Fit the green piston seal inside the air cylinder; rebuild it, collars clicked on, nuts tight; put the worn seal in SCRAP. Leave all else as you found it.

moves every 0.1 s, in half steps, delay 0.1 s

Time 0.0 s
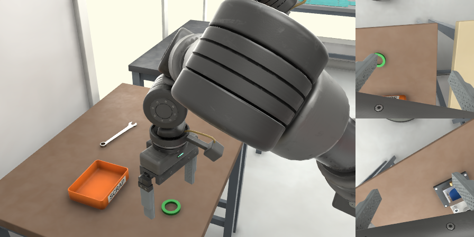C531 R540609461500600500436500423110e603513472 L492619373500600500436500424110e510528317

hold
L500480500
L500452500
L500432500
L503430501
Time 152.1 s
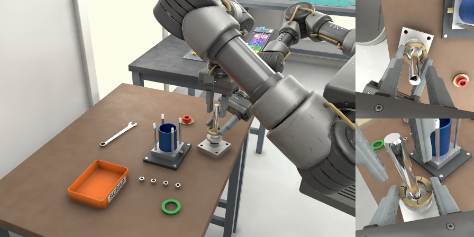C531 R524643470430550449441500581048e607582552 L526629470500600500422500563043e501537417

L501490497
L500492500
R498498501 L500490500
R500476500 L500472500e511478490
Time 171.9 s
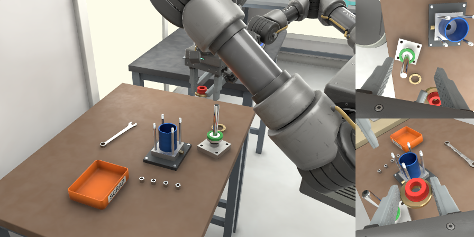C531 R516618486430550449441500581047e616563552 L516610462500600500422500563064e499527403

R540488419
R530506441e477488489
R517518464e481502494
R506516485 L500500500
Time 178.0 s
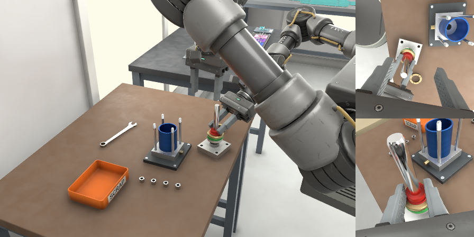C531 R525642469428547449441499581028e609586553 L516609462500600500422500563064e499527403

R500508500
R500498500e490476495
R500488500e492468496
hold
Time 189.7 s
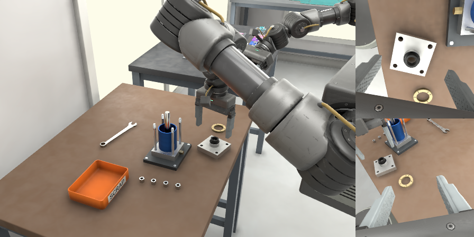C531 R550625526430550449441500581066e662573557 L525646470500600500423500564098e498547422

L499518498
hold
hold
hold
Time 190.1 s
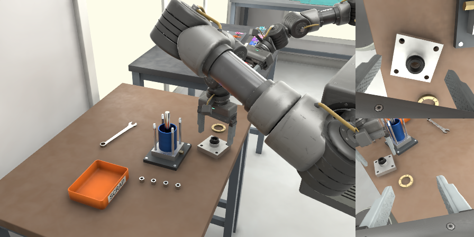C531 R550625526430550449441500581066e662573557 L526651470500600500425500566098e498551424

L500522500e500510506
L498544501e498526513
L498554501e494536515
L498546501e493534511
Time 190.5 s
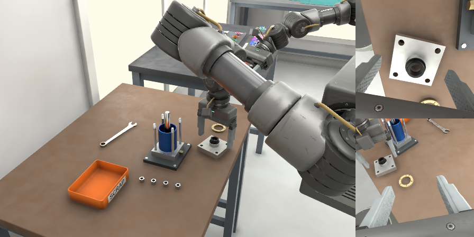C531 R550625526430550449441500581066e662573557 L526655470500600500425500566098e498553425

L500530500e496522508
hold
hold
hold
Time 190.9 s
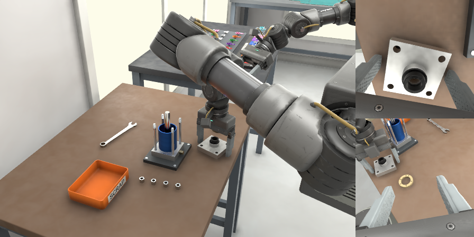C531 R550625526430550449441500581066e662573557 L526662470500600500425500566098e497558427

L500498500500500500465
hold
hold
hold
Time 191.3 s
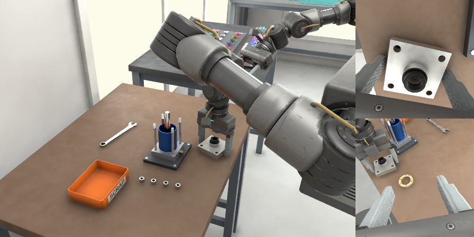C531 R550625526430550449441500581066e662573557 L526661470500600500425500566081e497558427

hold
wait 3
L496472499500508500500
L490440497500520500500
L475408496500542500500
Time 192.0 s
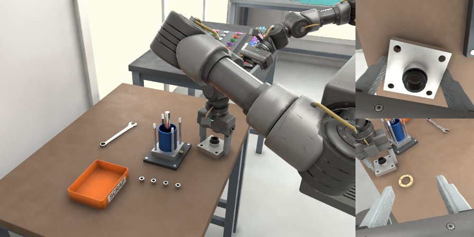C531 R550625526430550449441500581066e662573557 L526660470500600500426500567078e497557427

L459388493500564500500e504410446
L445382489500574500500e508406438
L435382489500578500500e511412435
L424390488500578500500e513426439
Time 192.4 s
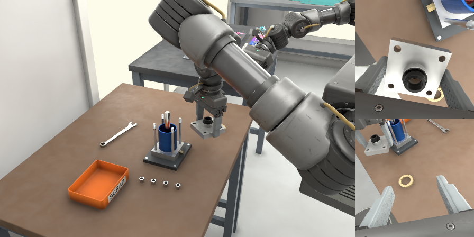C531 R550625526430550449441500581066e662573557 L518639469500600500457500590078e498540417

L415404487500578500500e513438447
L402428485500576500500e508456457
L395456485500572500500e496482470
L420496488500556500500e480512486
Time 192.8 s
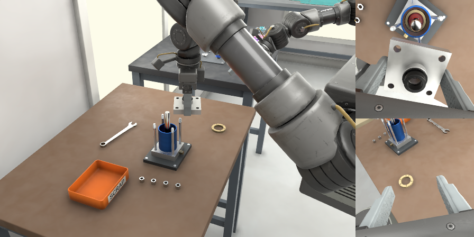C531 R550625526430550449441500581066e662573557 L504621466500600500504500600078e500527405

L451524492500538500500e472530497
L480526496501518502500
L496510499501506502500
hold
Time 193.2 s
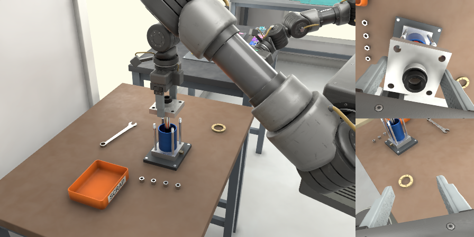C531 R550625526430550449441500581066e662573557 L489622464501600500539500592078e496531403

hold
hold
L500514500
L502524499
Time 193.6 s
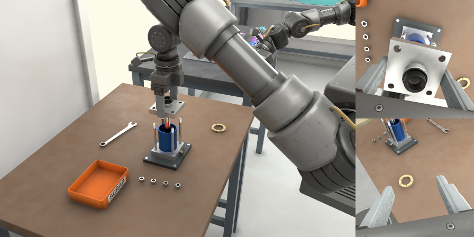C531 R550625526430550449441500581066e662573557 L489622464500600500539500592078e496531403

L502520499
hold
hold
L502498499
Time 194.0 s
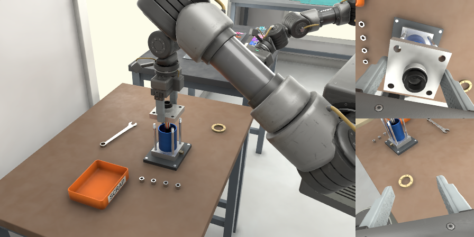C531 R550625526430550449441500581066e662573557 L489626464500600500539500592078e495533404

hold
hold
L500514500
L500530500
L500540500
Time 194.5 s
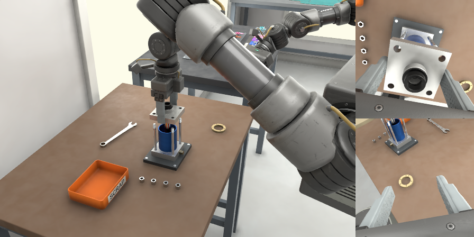C531 R550625526430550449441500581066e662573557 L489628464500600500539500592078e494534404

L500538500
L502536499
L501532497
L500520500
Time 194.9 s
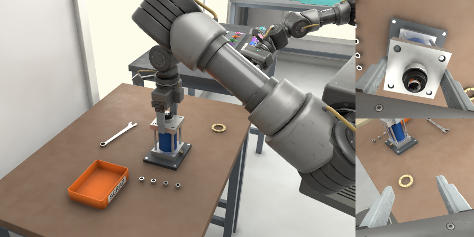C531 R550625526430550449441500581066e662573557 L489636464500600500539500592078e492539406

hold
hold
hold
L500502500500500500514
hold
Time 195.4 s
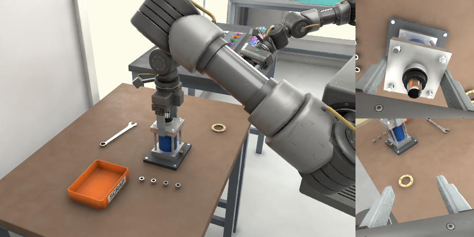C531 R550625526430550449441500581066e662573557 L489637464500600500539500592078e491540407

hold
hold
hold
hold
hold
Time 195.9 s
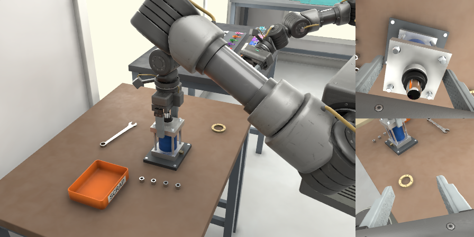C531 R550625526430550449441500581066e662573557 L489638464500600500539500592092e491541407

hold
L499474498
L499448496
L494422487500498500500
L486416471500496500500
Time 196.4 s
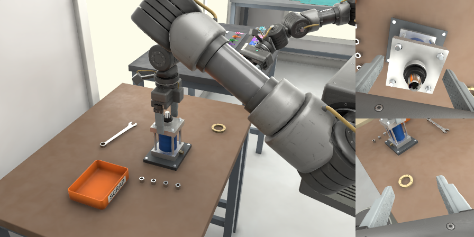C531 R550625526430550449441500581066e662573557 L489633464500600500539500592092e492538405

L468432443500494500500
L450462418500494500500e471486417
L441504404499492498500e452516411
L441536402499492498500e447532415
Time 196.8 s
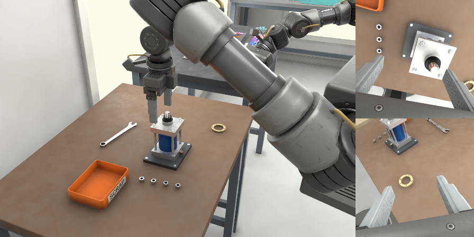C531 R550625526430550449441500581066e662573557 L485620456500600500536500593092e491531393

L450572416498492501500e442558431
L461592435498494501500e446570449
L475608458500494500500
L485608476500494500500e461580490
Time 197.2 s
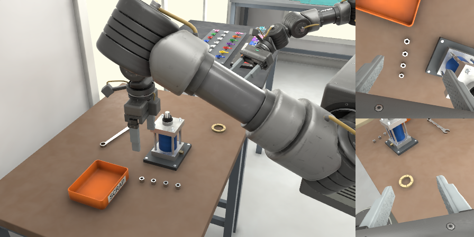C531 R550625526430550449441500581066e662573557 L473632436500600500531500595092e480541378

L494590487500494500500e468574498
L499564496e480554503
L500532500
hold
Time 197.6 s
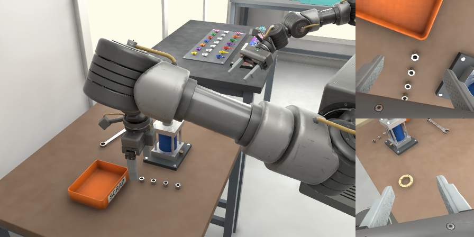C531 R550625526430550449441500581066e662573557 L471649433501600500527500596092e473555377

hold
hold
L500500500
L500504500500500500460
L500508500500500500460
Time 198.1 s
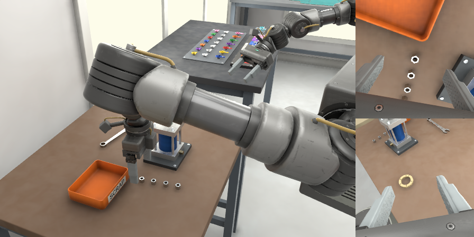C531 R550625526430550449441500581066e662573557 L471652433500600500527500596092e473556377

L500512500500500500460
L500516500500500500460
L500516500500500500467
L500514500
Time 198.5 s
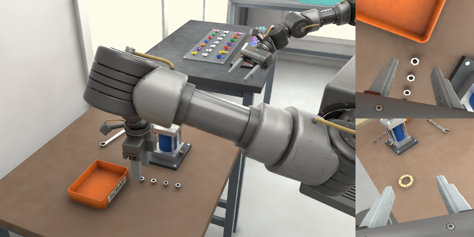C531 R550625526430550449441500581066e662573557 L471654433500600500527500596045e472558377

L500510500
L500506500
hold
hold
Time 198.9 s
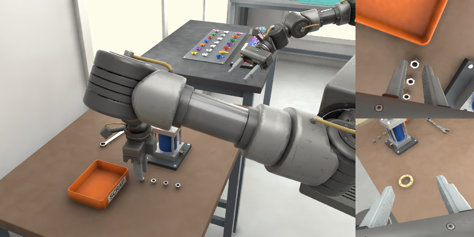C531 R550625526430550449441500581066e662573557 L471656433500600500527500596024e472559378

hold
L502520499
L502538499
L502534499
hold
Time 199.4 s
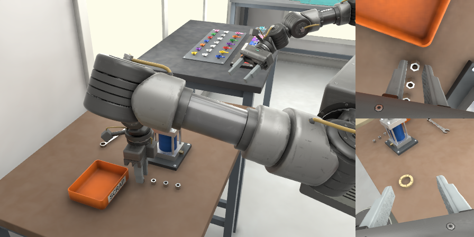C531 R550625526430550449441500581066e662573557 L471659433500600500527500596024e471562379

hold
hold
hold
L500500500500500500476
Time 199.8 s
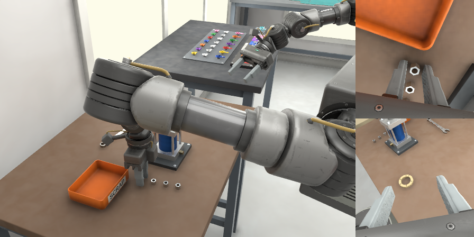C531 R550625526430550449441500581066e662573557 L471662433500600500527500596024e471563379

hold
hold
hold
hold
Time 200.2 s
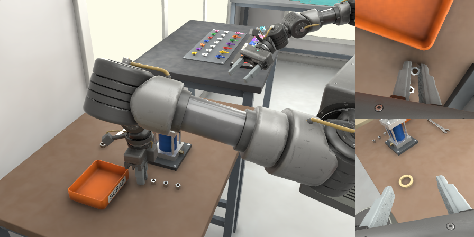C531 R550625526430550449441500581066e662573557 L471662433500600500527500596012e471563379

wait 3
L500476500500488500500
L501448504500474500500
L505422515500444500500
L510410528500416500500e517452513
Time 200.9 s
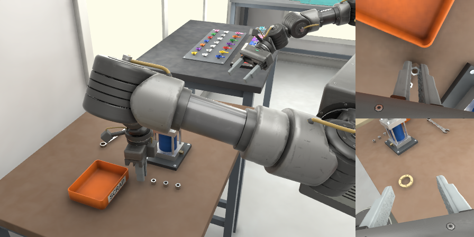C531 R550625526430550449441500581066e662573557 L471657433500600500519500598012e472561378

L514404542498398501500e522450526
L517404549498392501500e532438538
L522408556500390500500e539436546
L523412562500392500500e545436552
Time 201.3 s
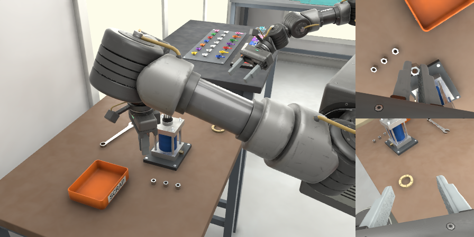C531 R550625526430550449441500581066e662573557 L474638441500600500455500589012e476550382

L527422571500392500500e549446563
L527434579500392500500e553458573
L531456591500390500500e555472585
L533482595502392499500e547496587
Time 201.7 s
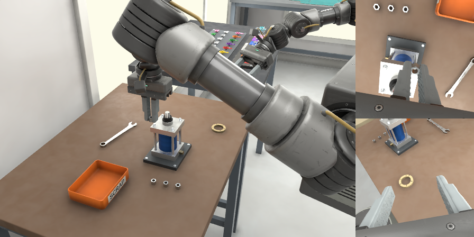C531 R550625526430550449441500581066e662573557 L479622455500600500406500533012e486539395

L529518583502400499500e532520580
L522546564502412499500e518534564
L510554535500440500500
L502546512500468500500
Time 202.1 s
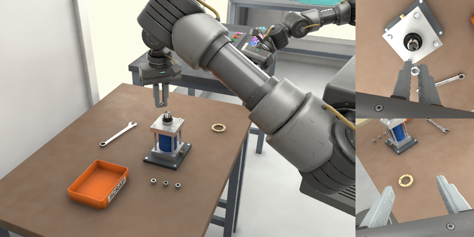C531 R550625526430550449441500581066e662573557 L485624472500600499407500464012e494541411

L500526500502488499500
L500510500
hold
L502500499
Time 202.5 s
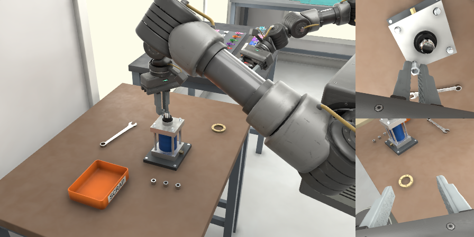C531 R550625526430550449441500581066e662573557 L485630474500600500413500450012e492545413

hold
L499504498
L499512498
L499516498
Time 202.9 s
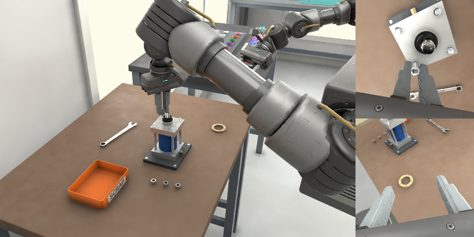C531 R550625526430550449441500581066e662573557 L485630474500600500413500451012e492546413

hold
hold
hold
L502502499500538500500
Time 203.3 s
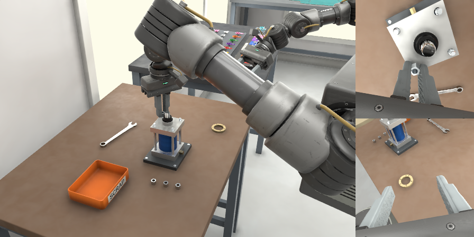C531 R550625526430550449441500581066e662573557 L485632474500600500413500451012e491547413

L502502499500576500500
L500502500500604500500e518476502
L500502500500618500500
L499502498500624500500e513482502
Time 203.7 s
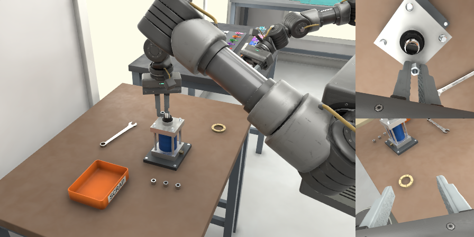C531 R550625526430550449441500581066e662573557 L485632474500600500400500503012e493544414

L499502498500624500500
L499502498501624502500e503496501
L499502498501624502500e498502501
L500502500500624500500e498502501
